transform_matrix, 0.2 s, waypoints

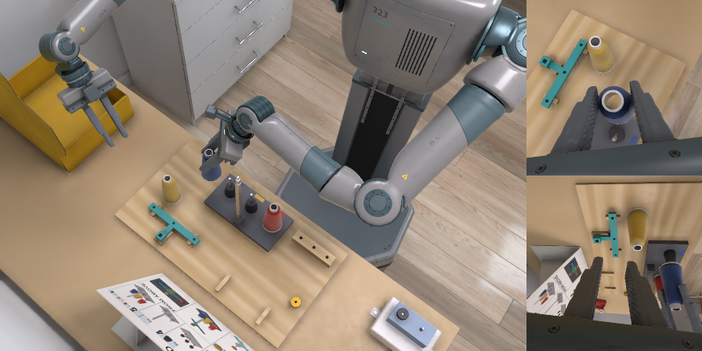R 520 -551 261, 20 54 -82, -94 34 0, 30. L 433 -342 192, 22 -45 -86, -89 -45 0, 41. Camera 969 92 1403, -42 -20 -89, -48 88 2
right matrix: -0.282 -0.939 0.196 0.520 -0.769 0.343 0.539 -0.551 -0.574 0.001 -0.819 0.261; gripper: 0.030
left matrix: 0.387 -0.894 0.223 0.433 -0.772 -0.447 -0.452 -0.342 0.504 0.002 -0.864 0.192; gripper: 0.041

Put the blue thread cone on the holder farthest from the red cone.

right matrix: -0.282 -0.939 0.196 0.520 -0.769 0.344 0.539 -0.551 -0.573 0.001 -0.819 0.261
left matrix: 0.434 -0.865 0.250 0.424 -0.747 -0.501 -0.436 -0.298 0.503 0.003 -0.864 0.208; gripper: 0.035
